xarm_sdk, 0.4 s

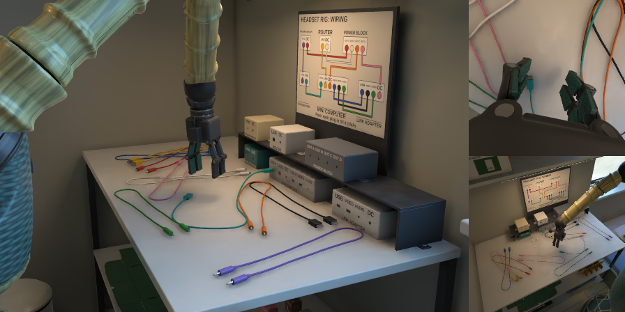R 679 83 77, 8 3 -100, 38 -92 1, 66. Camera -18 -1038 464, 56 79 -26, 82 -58 -1
arm.set_servo_cartesian([679.2, 83.5, 77.2, 179.6, -5.0, 22.4])
arm.set_gripper_position(498)

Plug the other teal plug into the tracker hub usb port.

arm.set_servo_cartesian([608.6, 80.4, 68.8, 179.7, -4.7, 37.0])
